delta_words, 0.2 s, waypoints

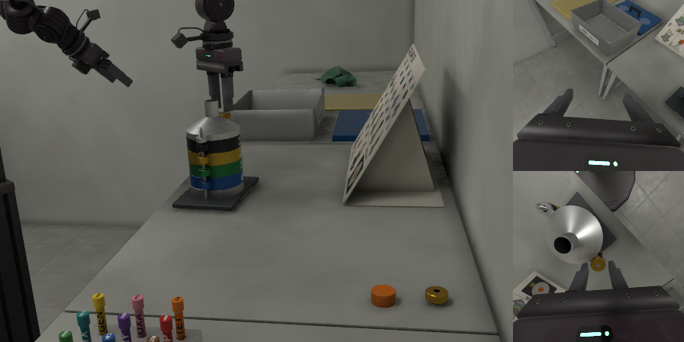R -88 256 1311, 0 100 0, -59 0 80, 37. L -362 227 1568, 59 70 40, 56 0 -83, 95. Base. Camera 438, -2 30 95, 100 5 0

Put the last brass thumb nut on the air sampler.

R up 19 near 1 ccw 9 L right 0 B500500500
